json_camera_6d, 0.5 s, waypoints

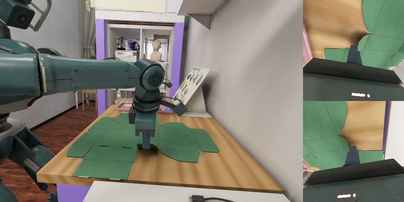R -15 122 477, -3 87 48, -5 48 -87, 0. L -2 44 822, -7 100 -3, -3 -3 -100, 0. Base. Camera 285, 5 -97 -23
{"right": {"position": [-0.015, 0.122, 0.477], "rotation": [0.998, 0.050, -0.028, -0.049, 0.483, -0.874], "gripper": 0.000}, "left": {"position": [-0.002, 0.044, 0.822], "rotation": [0.997, 0.072, -0.031, -0.029, -0.031, -0.999], "gripper": 0.000}, "base": [0.000, 0.000, 0.000]}

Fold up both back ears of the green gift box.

{"right": {"position": [-0.017, 0.160, 0.459], "rotation": [0.998, 0.049, -0.030, -0.056, 0.728, -0.683], "gripper": 0.000}, "left": {"position": [-0.003, 0.071, 0.853], "rotation": [0.997, 0.073, -0.035, -0.008, -0.335, -0.942], "gripper": 0.000}, "base": [0.000, 0.000, 0.000]}
